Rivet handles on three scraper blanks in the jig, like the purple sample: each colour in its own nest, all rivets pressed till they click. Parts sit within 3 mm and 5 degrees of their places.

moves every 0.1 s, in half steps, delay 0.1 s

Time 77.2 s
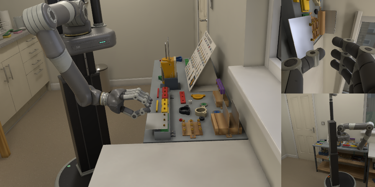C523 R495637544596523482523403496013t500481676i530517678m500517678r470517678e405530530

R602472496504500532500
R604474496506500532500
R604478496506500532500
R604482494504498532500
R606486494504498534500
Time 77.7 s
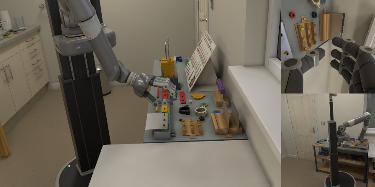C523 R523631543584551484551414492013t500481676i530517678m500517678r470517678e435502540

R606492494506498534500
R606498496506498534500
R604508494506496536500
R602520492506494536500
R596528490506494532500
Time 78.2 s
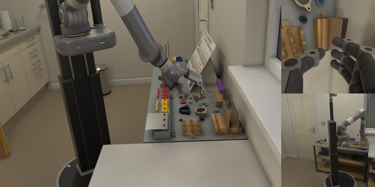C523 R553630542565576490575435491013t500481676i530517678m500517678r470517678e460492557

R592528490506496526500
R578520491503496520500
R558510495501498510500
R534502496
hold
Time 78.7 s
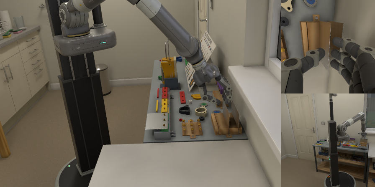C523 R574636540547588496588453492013t500481676i530517678m500517678r470517678e475506560

R500500498500500500500
hold
hold
R502504492
R503506484
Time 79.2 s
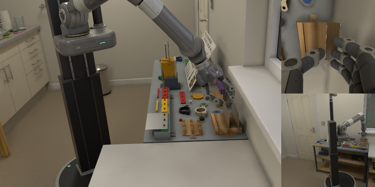C523 R577637540547588496588453492013t500481676i530517678m500517678r470517678e476507560

R503506484
R503506486
R504512494
R502520498
R500524502
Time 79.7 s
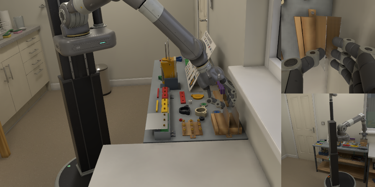C523 R578639536547588496588453492013t500481676i530517678m500517678r470517678e476511558

R500522500
R500520500
R500518500
R500512500
R498504500
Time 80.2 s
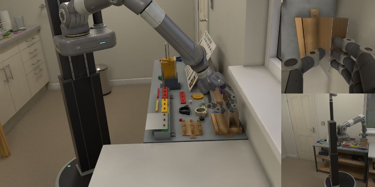C523 R578645537547588496588453492013t500481676i530517678m500517678r470517678e477516558

hold
hold
Rt500504500i500496500m500497500r500497500
Ri500495500m500496500r500496500
Rt500504500i500495500m500496500r500496500
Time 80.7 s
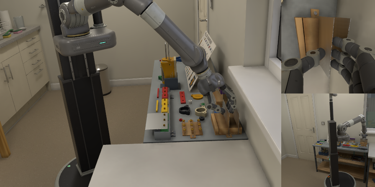C523 R578646537547588496588453492010t500482676i530515678m500515678r470516678e477516558

Rt500505500i500495500m500496500r500496500
Ri500495500m500496500r500496500
Rt500504500i500495500m500496500r500496500
Rt500499500i500499499m500495500r500496500
Rt500501500i500498499m500499500r500499500
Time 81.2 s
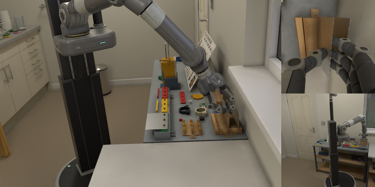C523 R578646537547588496588453492001t500487676i530510679m500510678r470511678e477516558

Rt500514494i500492497m500494497r500495498
Rt500527486i500485494m500488494r500489494
Rt500535478i500480490m500482491r500483491
R500492500t500533480
R502484500r500483492
R502470500t500531481
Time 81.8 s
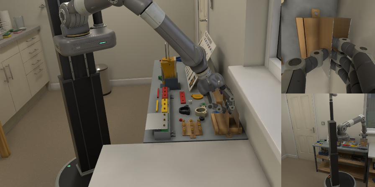C523 R578646537546588496588453492000t500490675i530508678m500509677r470509677e477515558

R502460500
R502462500
R496472502
R478480503500500498500
R454482507500500496500
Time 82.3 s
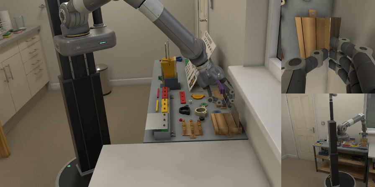C523 R578637537547588496588453492000t500490675i530507677m500508677r470509677e475509559

R433474516499500490500
R415468527499500484500
R410466539497500476500
R411466545496500470500
R409474550498500468500
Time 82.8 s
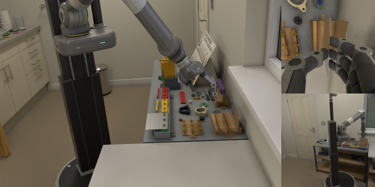C523 R559630543557582494581442493000t500490675i530507677m500508677r470509677e462494558

R409480550498500466500
R409490550498498464500i500483492
R409500550498498464500
R407508550500498464500
R405514548500498466500
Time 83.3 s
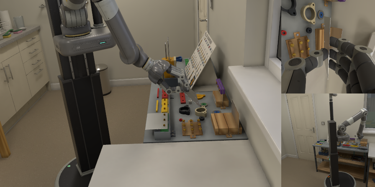C523 R536625555578562492562422494000t500490675i530507677m500508677r470509677e444492548

R407520548500498466500
R409524548498498466500e414624439
R409528548498498466500
R411534547498500466500
R417540547498500466500e431646480
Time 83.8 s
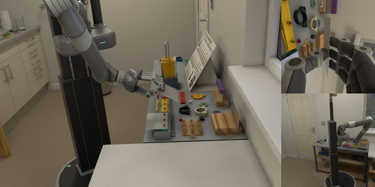C523 R511628568593535492534406496000t500490675i530507677m500508677r470509677e420521531

R423548547496498466500
R439558546496500470500
R450566543496500472500
R472560532497500480500
R493550518497500488500
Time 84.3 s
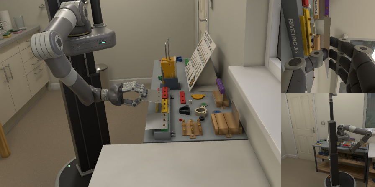C523 R489642581600502491502400499000t500490675i530507677m500508677r470509677e402561531

R502530506e507536510
R502512502
hold
hold
R518504497502500500500
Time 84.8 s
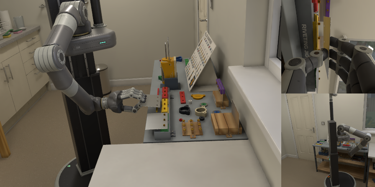C523 R488649584600497491497400500000t500490675i530507677m500508677r470509677e402572534

R534510496504500500500
R542512497504502500500
R538512500
R522514501502500500500
R508514500
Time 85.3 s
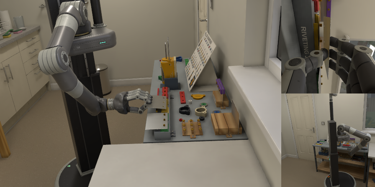C523 R496652584599496490496400498000t500490675i530507677m500508677r470509677e406575535

R498510500
R496504500i500484493m500483491r500482491
R496502500
R496502500
R496504500
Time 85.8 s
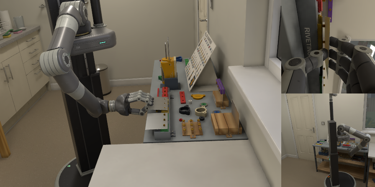C523 R497654583599496490496400498000t500490675i530507677m500508677r470508677e406577536

R498506500
R500508500
R500510500
R500512500
R500512500
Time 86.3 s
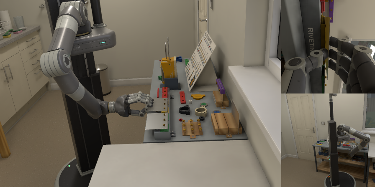C523 R496656583599496490496400498000t500490675i530507677m500508677r470508676e406579536

hold
R500502500
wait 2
Rt500517492i500492497m500491496r500491496
Rt500499500i500499500m500499500r500499500
Rt500499500i500501500m500501500r500501500
Rt500498500i500503500m500503500r500502500
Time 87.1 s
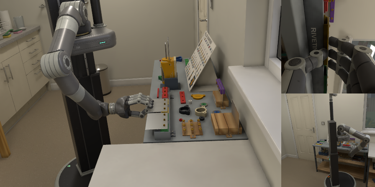C523 R496657584599496490496400498000t500489675i530507678m500508677r470509677e406580537

Rt500498500i500504500m500504500r500504500
Rt500498499
Rt500498499
Rr500500499
Rt500498500r500499500
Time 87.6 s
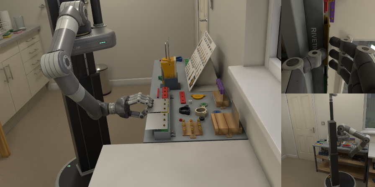C523 R496658583599497490496400497004t500486674i530512678m500513677r470513677e406580537

hold
R496500500t500498500
R488500501
R476500503t500499501i500502500
R462500504t500499501i500503500m500502500r500502500
R458494503t500499501i500503500r500502501
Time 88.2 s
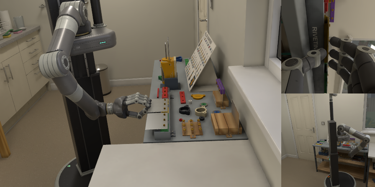C523 R492658584599497490497400497006t500484675i530513678m500513677r470512677e404579537

R462484502t500499501m500502501r500503501
R472470500
R486450495e495456484
R505436488e507442480
R529430482
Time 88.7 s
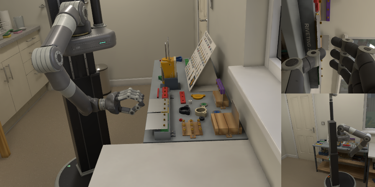C523 R485649583599497490497400497010t500483676i530515678m500515678r470515678e399573535

R547434479
R555444477
R551460481
R537474486
R522484493
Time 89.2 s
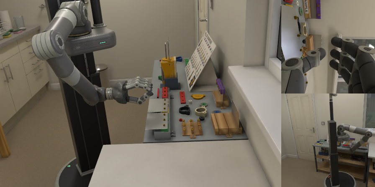C523 R497634578599497490497400497010t500483676i530515678m500515678r470515678e405558530

R508494498
R502498500
hold
hold
B500500497
B500500487
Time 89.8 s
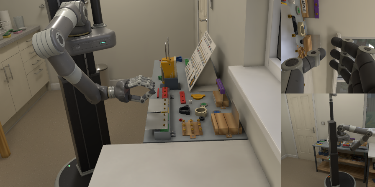C523 R499633577599497490496400497010t500483676i530515678m500515678r470515678e406556530

B500500473
R498500498 B500500459
B500500448
B500500439
B500500432
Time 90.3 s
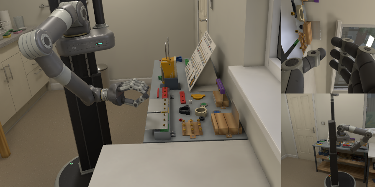C523 R491633567598497478496400498010t500483676i530515678m500515678r470515678e393556531

R498500499 B500500428
B500500428
R500500500 B500500431
B500500437
B500500445
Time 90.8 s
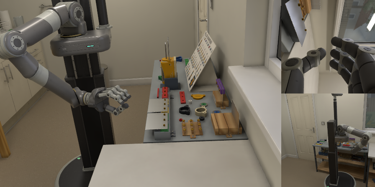C523 R466633545587497451496400499010t500483676i530515678m500515678r470515678e364556539

B500500455
B500500467
R503500501 B500500482
B503500494
B513500500
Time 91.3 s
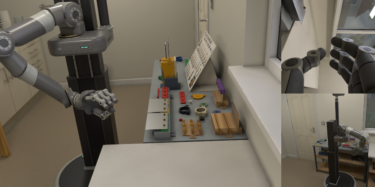C523 R453633538580497440496400500010t500483676i530515678m500515678r470515678e349556546

B529500501
R499502496 B542500501
B549500501
B549500500
B542500500
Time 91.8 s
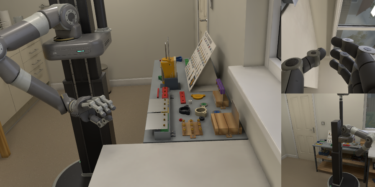C523 R452633518580497440496400500010t500483676i530515678m500515678r470515678e348556529

B528500500
B512500501
B501500507
B498500520
B499500535
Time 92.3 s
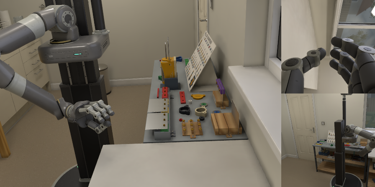C523 R452633510581497442496400500010t500483676i530515678m500515678r470515678e347556516

R502500499 B500500548
R503500501 B501500558
B500500566
B500500570
R501500502 B500500571
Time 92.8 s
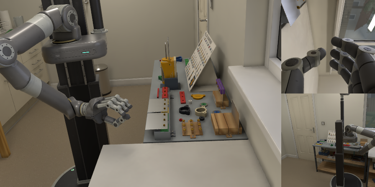C523 R473633522592497460496400499010t500483676i530515678m500515678r470515678e366556507

B500500569
B500500565
B500500558
B500500548
B500500535
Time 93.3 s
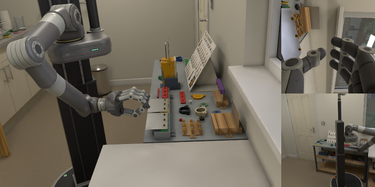C523 R492633542599497484496400498010t500483676i530515678m500515678r470515678e394556501

R498498498 B500500522
hold
R498500498
hold
hold
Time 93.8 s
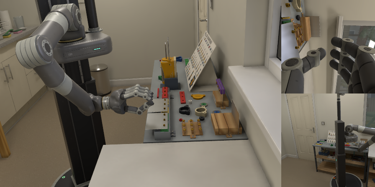C523 R496633547599497489496400498010t500483676i530515678m500515678r470515678e402556500

hold
R522502496500500506500t500495500i500505500m500505500r500505500
R548504493501500514500t500493500i500507500m500507500r500507500
R574504491501500520500
R591506487502500524500
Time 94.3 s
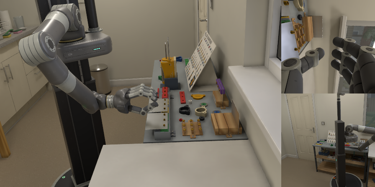C523 R503633545599503489503400497019t500478676i530520678m500520678r470520678e405553500

R599506487502498526500
R601506489502498528500e595438505
R603506488502500528500e597432513
R606506490502500526500
R604504492502500526500
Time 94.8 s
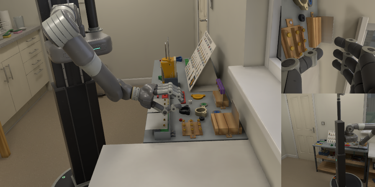C523 R528636542596525490525403496023t500476676i530522678m500522678r470522678e428539501

R604504490502500526500
R606504492502500526500
R606504492500500528500
R604502494500500530500
R604500496502498530500
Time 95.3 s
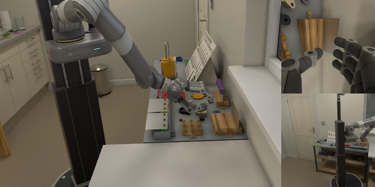C523 R560638540586550492550413495023t500476676i530522678m500522678r470522678e454523512

R602500497502500528500
R596500495502500524500
R574498497501500516500
R548498495
R520498497
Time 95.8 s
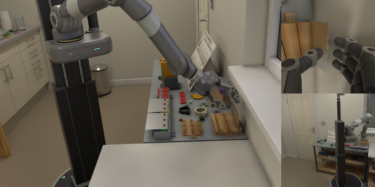C523 R584639539575566493566425494023t500476676i530522678m500522678r470522678e476513531

R504500498500500502500
hold
R498500500
hold
hold
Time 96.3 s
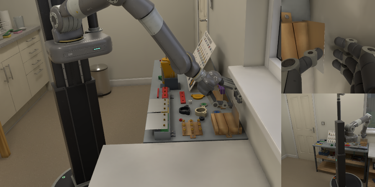C523 R586639539574567493567426494023t500476676i530522678m500522678r470522678e478512533

hold
R498500500
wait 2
R500500500
hold
R502504494
R507508481
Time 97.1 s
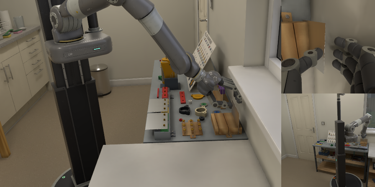C523 R586639539574567493567426494023t500476676i530522678m500522678r470522678e478512533

R507514479
R503518490
R500520498
R498524500
R500522500
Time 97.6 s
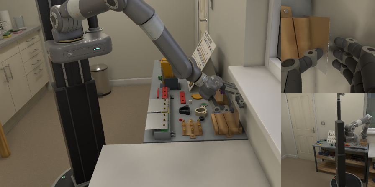C523 R587644536574567493567426494023t500476676i530522678m500522678r470522678e478517531

R500520500
R498516500
hold
R500500500
hold
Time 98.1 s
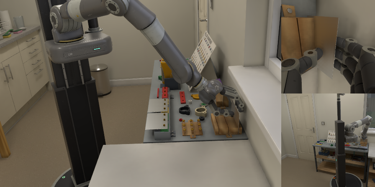C523 R587648536574567493567426494023t500476676i530522678m500522678r470522678e479521531

hold
hold
Rt500504500i500496500m500495500r500496500
Rt500505500i500495500r500495500
Rt500505500m500495500
Rt500505500i500495500m500494500r500495500
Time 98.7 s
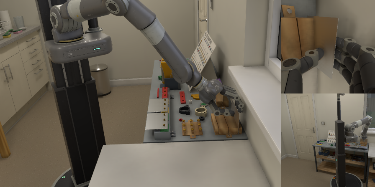C523 R587648536574567493567426494016t500479676i530518678m500518678r470518678e479521531

Rt500505500i500495500m500495500r500495500
Rt500505500i500495500m500494500r500495500
Rt500501500i500495500m500494500r500495500
Ri500499500m500499500r500498500
Rt500514494i500494497m500493496r500494497
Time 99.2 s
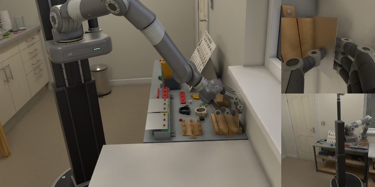C523 R587648536574567493567426494006t500483676i530513678m500512679r470513678e479521531

Rt500527486i500488494m500487493r500488494
Rt500535480i500482492m500482491r500483492
R500492500t500531481i500483492m500482491r500483492
R502482500t500529483i500482492m500481491
R502466500t500528484r500482492
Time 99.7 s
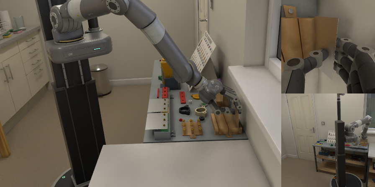C523 R587648536573568494568427493000t500489673i530511677m500511678r470511677e479521531

R502452500
R502458500
R498474498
R482484497
R454490497
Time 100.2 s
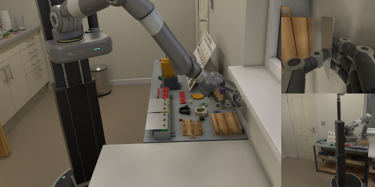C523 R586639536573568493567426494000t500491672i530509677m500509677r470509677e477513533

R429490491500504498500t500525486
R413492484500506498500
R404498479500506500500
R402498471500506500500
R401502469500508500500
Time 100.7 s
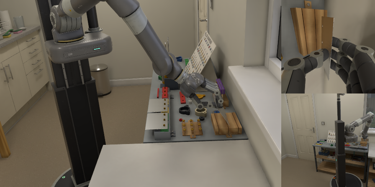C523 R564637532573567490566426491000t500491672i530509677m500509677r470509677e466506525

R403502467500508500500e433494461
R405504465500508500500e429496461
R405506463500508500500e431494467
R407504463500510500500
R407502463500512500500
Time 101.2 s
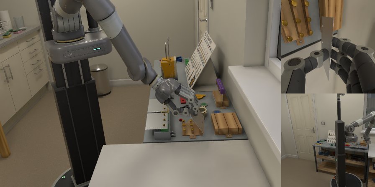C523 R537638522572567484566426486000t500491672i530509677m500509677r470509677e448504515

R407500459500512500500
R409498457500512500500
R410496454500516500500t500524487i500484492m500482491r500484492
R412494454500518500500
R414490452500520500500
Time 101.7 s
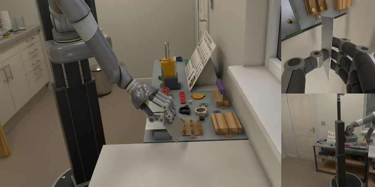C523 R514638511570567475563426478000t500491673i530509677m500509677r470509677e430501510

R416486448500522500500
R420482446500524500500
R422478444500526500500
R422478444500526500500
R422478444500526500500
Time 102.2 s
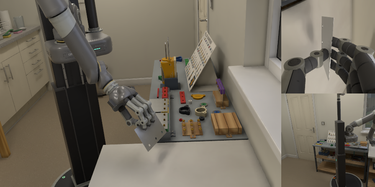C523 R489633494562567459556426463000t500491673i530509677m500509677r470509677e413495511

R420478446500526500500
R418478448500524500500
R416480450500524500500e449480520
R416482450498524500500
R418484454498522500500
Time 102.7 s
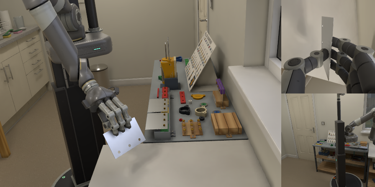C523 R468627480552567447547426452000t500491673i530509677m500509677r470509677e400488516

R425484457500520500500
R440488468500516500500
R458492479498510500500
R481496489
R496498496500502500500
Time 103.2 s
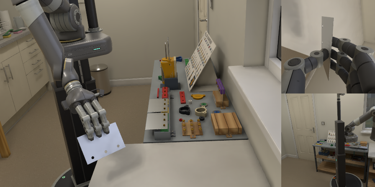C523 R449624470543567439538425445000t500491673i530509677m500509677r470509677e391484521

Rt500523488i500483491r500483491
hold
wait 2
R502500502
hold
hold
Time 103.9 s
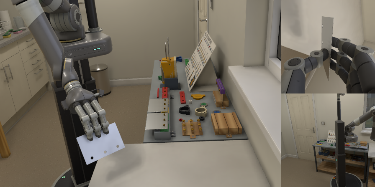C523 R449624470542567439538426445000t500491673i530508676m500508677r470509676e391484521

hold
B500500497
B500500487
B500500472
R498498500 B500500458
R496498500 B500500447
